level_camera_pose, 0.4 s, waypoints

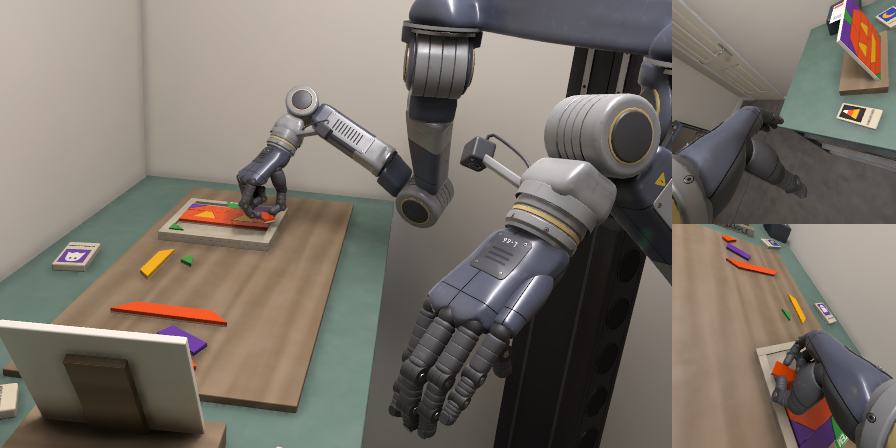R -106 462 1249, 9 99 -10, -77 1 -64, 9, tips 18 30 107, 18 63 108, 7 45 63, -10 43 56, -22 42 50. L 123 318 492, 0 100 0, 80 0 60, 96, tips 15 12 123, 21 -106 124, 4 -106 125, -13 -107 122, -28 -104 102. Base. Camera 517, 2 35 94, 100 -7 0
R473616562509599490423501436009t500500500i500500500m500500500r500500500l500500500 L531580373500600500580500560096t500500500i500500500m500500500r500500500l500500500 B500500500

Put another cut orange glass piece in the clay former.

R470617562513599496468500405000t500506498i501494497m500499501
